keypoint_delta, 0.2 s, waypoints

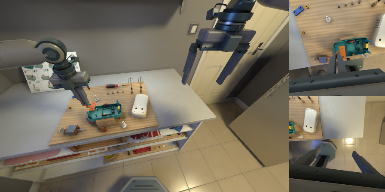R 225 214 314, 0 100 0, 100 0 0, 128. L -307 370 341, 0 100 0, 99 0 16, 6. Base. Camera 1407, 0 69 73, 100 0 0

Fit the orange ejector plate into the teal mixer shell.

R500500500499500500499500500 L501528498495500501507500501 B500500500
